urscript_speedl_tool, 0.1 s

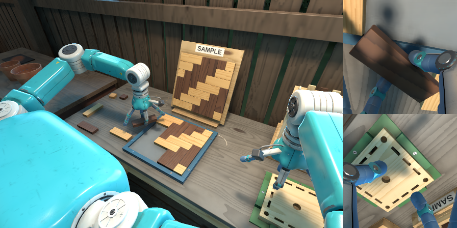R 259 438 300, 0 100 0, 55 0 84, 43, tips 0 -28 123, 93 0 112, 0 28 123, -94 0 110. L -135 526 658, -1 100 0, 38 0 -93, 31, tips 0 22 123, 87 0 116, 0 -22 124, -83 0 118. Base. Camera 588, -2 60 80, 100 4 0

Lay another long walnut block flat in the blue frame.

speedl(in_tool([0.000, 0.000, 0.000, 0.00, 0.00, 0.00]), a=5) # right
rq_move(169) # right
set_thumb([0.000, 0.000, 0.000]) # right
set_index([0.000, 0.000, 0.000]) # right
set_middle([0.000, 0.000, 0.000]) # right
set_ring([0.000, 0.000, 0.000]) # right
speedl(in_tool([0.036, 0.059, 0.005, 0.00, -0.01, -0.71]), a=5) # left
rq_move(221) # left
set_thumb([0.000, 0.000, 0.000]) # left
set_index([0.000, 0.000, 0.000]) # left
set_middle([0.000, 0.000, 0.000]) # left
set_ring([0.000, 0.000, 0.000]) # left
set_base([0.000, 0.000, 0.00])
